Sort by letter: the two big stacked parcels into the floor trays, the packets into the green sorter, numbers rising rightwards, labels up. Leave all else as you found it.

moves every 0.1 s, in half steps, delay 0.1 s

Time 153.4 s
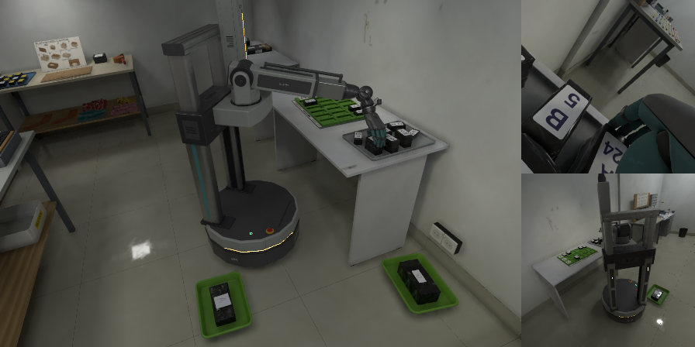C534 R630697592500600500536500407087t515496622i521599620m504598623r487598619l472594602e593642619

R500466500t499512501r500497501
R499444508500494500500
R500430523498488499500
R499432557500482500500r500498500
R498442590500476500500
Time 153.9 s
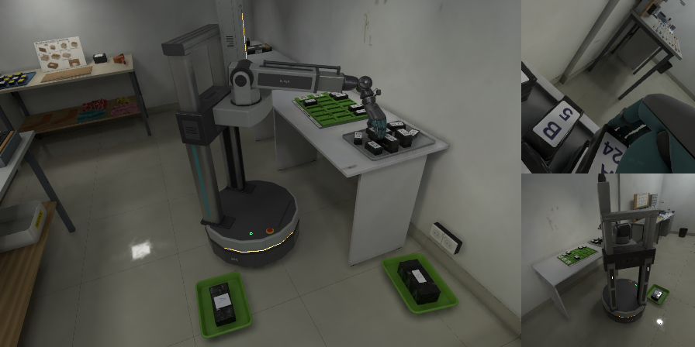C534 R630683596500600499542500409087t515496622i521599621m504598623r487598620l472594602e592633621

R497464616500470500500
R496486626500468500500
R497498628502466501500
R497500628502464501500
R497500628503462499500
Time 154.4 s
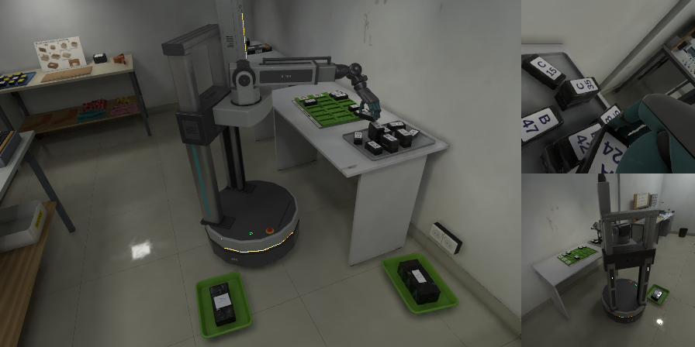C534 R630677628500600499566499425087t515496622i521598621m504598623r487597619l472594602e585626642

R496502630503462499500
R497502628502462501500
R499502629502460501500
R499500629502460501500
R497502628502460501500i499495501r501497501
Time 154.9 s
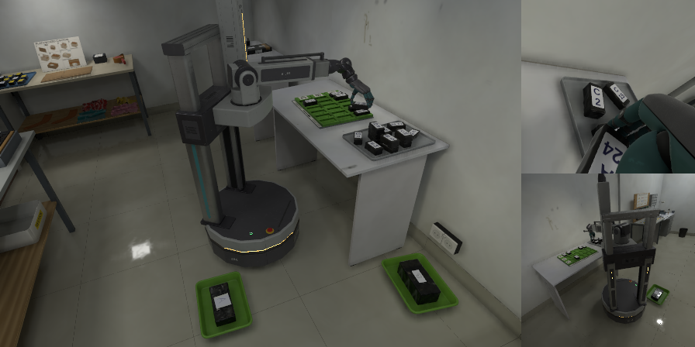C534 R629677663500600498588499453087t515496622i521598621m504598623r487597619l472594602e579626664

R498502631502460501500
R497504628504460501500
R499506629504460499500
R499510629503462499500r500498500
R497514628502464501500
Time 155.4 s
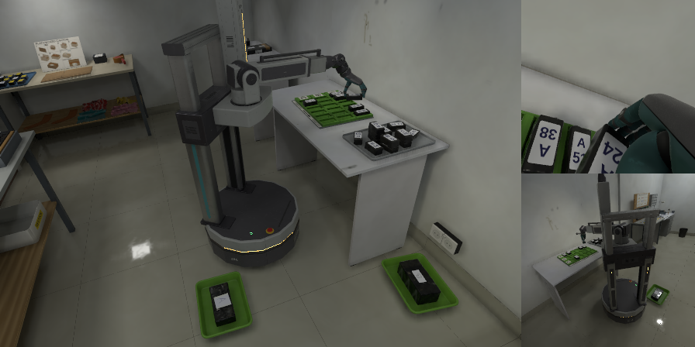C534 R628678698501600499599499488087t515496622i521599621m504598623r488597620l472594602e578627685

R497518628502466501500
R498526626502468501500
R500536621502468501500
R499552606502472501500
R500562583502478501500
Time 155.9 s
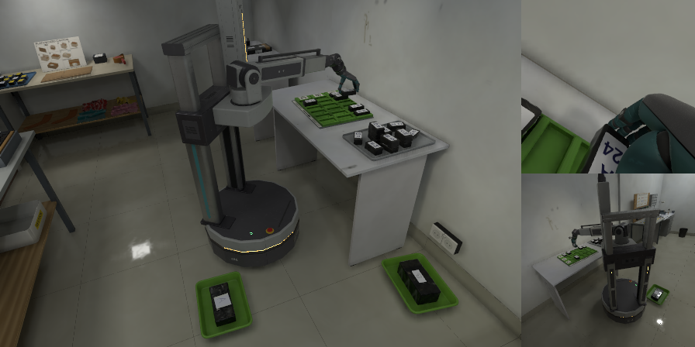C534 R627685732501600498598500518087t515496622i521599621m504598623r487598619l472594602e580632708

R500558549502486501500
R502546520
R501528503503498499500
hold
R501500498502500501500
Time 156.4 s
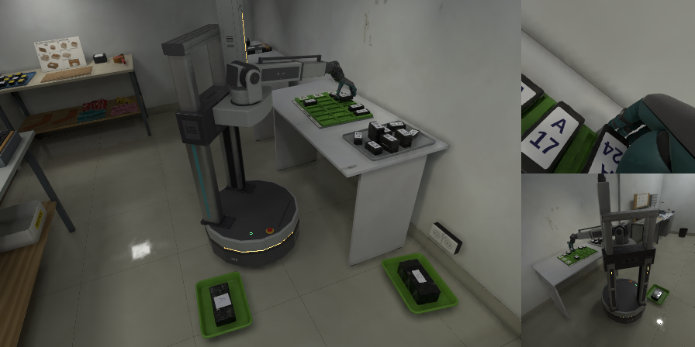C534 R627697742501600499596499527087t515496622i521599621m504598623r487598619l472594602e582643716

hold
hold
R501500496
R503504497
R503508497
R503510497
